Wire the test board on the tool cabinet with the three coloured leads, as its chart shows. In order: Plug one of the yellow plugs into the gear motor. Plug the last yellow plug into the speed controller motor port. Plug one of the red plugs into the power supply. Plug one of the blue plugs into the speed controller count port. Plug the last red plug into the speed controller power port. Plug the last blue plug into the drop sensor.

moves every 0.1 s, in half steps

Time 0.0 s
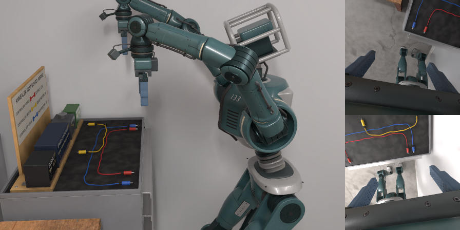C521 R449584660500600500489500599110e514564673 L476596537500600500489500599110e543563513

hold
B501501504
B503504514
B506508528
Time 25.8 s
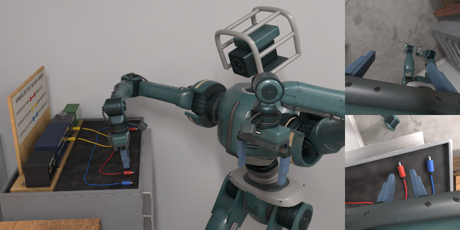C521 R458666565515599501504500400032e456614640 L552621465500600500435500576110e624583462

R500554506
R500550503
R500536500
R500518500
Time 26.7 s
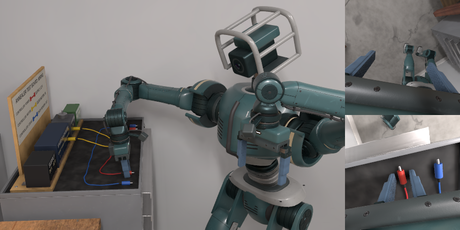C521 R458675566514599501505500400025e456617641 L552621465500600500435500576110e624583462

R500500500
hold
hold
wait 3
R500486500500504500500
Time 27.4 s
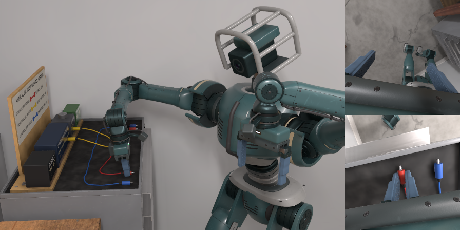C521 R458675566514599501505500400013e456617641 L552621465500600500435500576110e624583462

R500468500500510500500
R493442499500528500500
R486426498500546500500e506474508
R470434494499566499500e506474505
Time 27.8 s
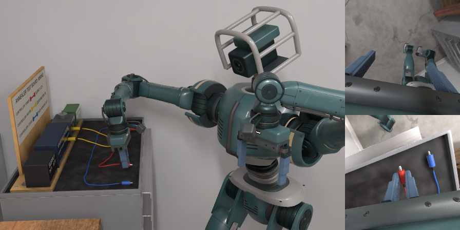C521 R456665566514599498486500401013e457614642 L552621465500600500435500576110e624583462

R460454493499580499500
R453476492500588500500
R450488492500588500500
R449496490500588500500
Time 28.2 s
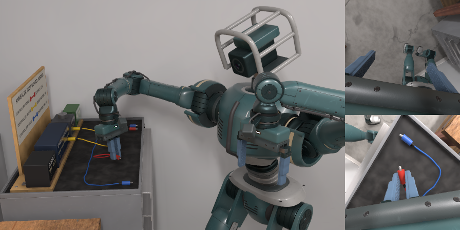C521 R447658564511599490432500427013e457612643 L551621465500600500435500576110e624583462

R447500492500588500500e500494497
R449502493500588500500e500492497
R449500493499588501500e498494493
R449502493500588500500e497496492
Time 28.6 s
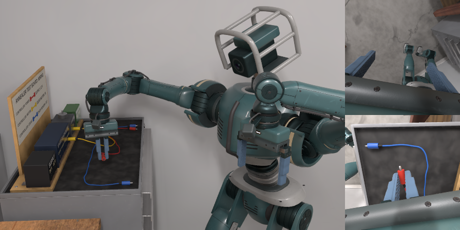C521 R436658562503599486402500482013e457611642 L552621465500600500435500576110e624583462

R446502493500588500500e494496483
R446502493500588500500e495492485
R447502495500588500500e494494480
R449500496499588501500e494490478
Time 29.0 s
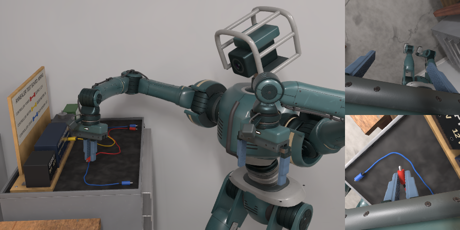C521 R425658561494599487410501544013e456610638 L552621465500600500435500576110e624583462

R449502496500588500500
R449502496500588500500
R446508496500588500500
R445520497499586501500
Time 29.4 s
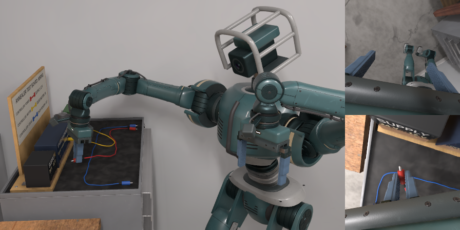C521 R414659560488599493454500589013e454609631 L552621465500600500435500576110e624583462

R445532497499578501500e492500462
R455534499500556500500
R470528499500532500500
R486516500
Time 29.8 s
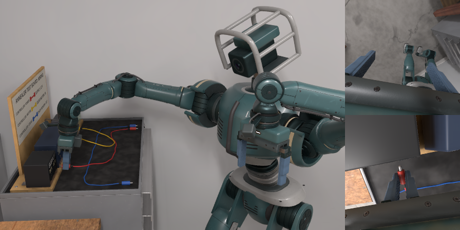C521 R405666559486599499495500600013e453610624 L551621465500600500435500576110e624583462

hold
hold
R501500501500500500500
hold
hold
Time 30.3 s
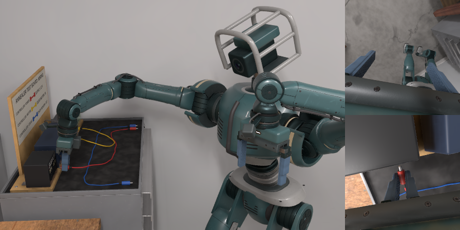C521 R404666560486599499496500600013e452610624 L552621465500600500435500576110e624583462

R494500503
R490500505
R487500505
R484500502
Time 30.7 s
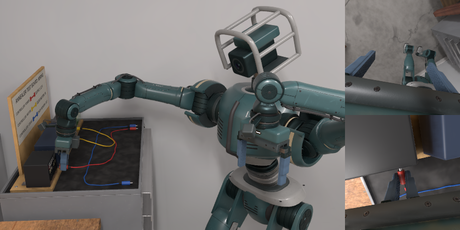C521 R403666561486599499496500600013e452610624 L551621465500600500435500576110e624583462

R483500501
R482500499
R479498499
R473500499
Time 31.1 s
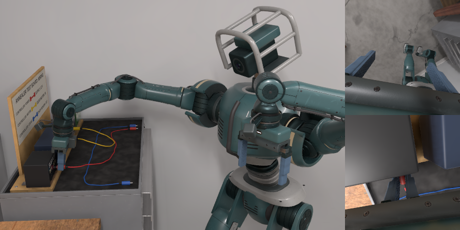C521 R400666560488599499496500600013e452611621 L552620465499600500435500576110e625583462

R469500501
R466500501
hold
hold
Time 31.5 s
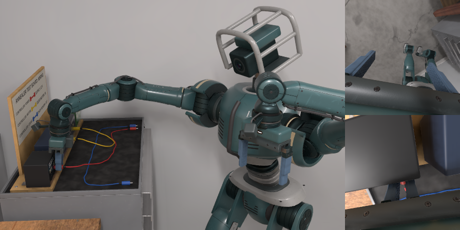C521 R399666560489599500495500600013e452611619 L552620465499600500435500576110e625583462

R483502501
R490502502
R496500502
R500500503
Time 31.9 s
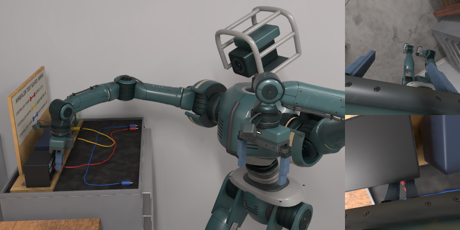C521 R399666560487599499496500600013e452611621 L552621465499600500435500576110e624583462

hold
hold
R500500503500500500518
hold
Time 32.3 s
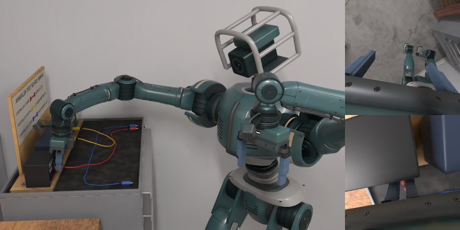C521 R399666560486599499496501600015e452611621 L551621465500600500435500576110e624583462

hold
hold
R501498499
R504486498500498500500
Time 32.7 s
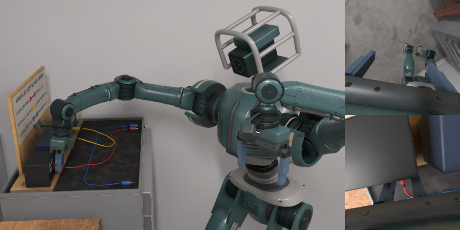C521 R399666561486599499496501600031e452611622 L551621465500600500435500576110e624583462

R510472498500490500500
R524452498500472500500
R538440495500452500500e509474525
R551450490500434500500
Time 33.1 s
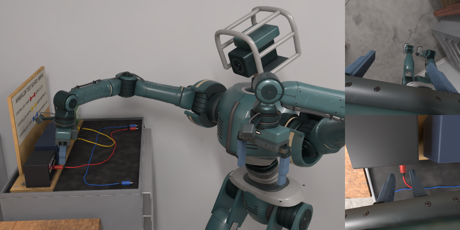C521 R404657560487599496477501597031e453607625 L551621465500600500435500576110e624583462

R558472486500420500500
R559492484500414500500
R559500484501414501500
R562504484503414500500e505502518
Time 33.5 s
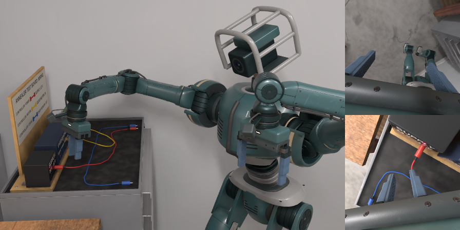C521 R416654557490599489426500567031e454608631 L551621465500600500435500576110e624583462

R562504484501414499500
R560502485501414499500
R560502485500414500500
R560504485500414500500
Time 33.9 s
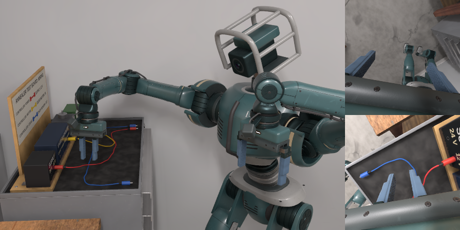C521 R429654554498599486401500511031e454609632 L551621465500600500435500576110e624583462

R560502485500414500500e500498497
R562502487500414500500
R562502487500414500500
R560502488501414499500
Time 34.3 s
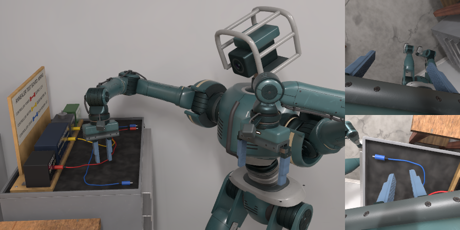C521 R442655551507599487413500451031e454609632 L552621465500600500435500576110e624583462

R558502488501414499500
R558506488500414500500e495498479
R556512490500414500500e495500479
R548526493500416500500e495504479
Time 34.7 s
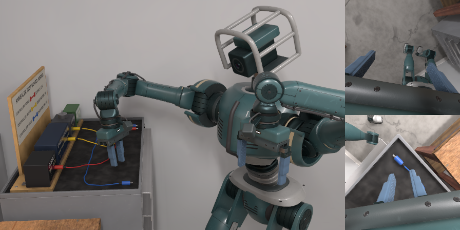C521 R454656549513599494458500409031e453609627 L552620465500600500435500576110e624583462

R535540495500422500500
R520542497500442500500
R508536500500464500500
R501520501500484500500
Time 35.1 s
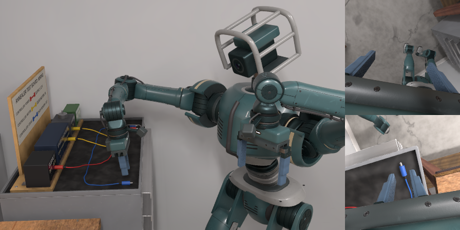C521 R459664548514599500501500400031e452613624 L551621465500600500435500576110e624583462

hold
R499500499500500500500
hold
R500502500
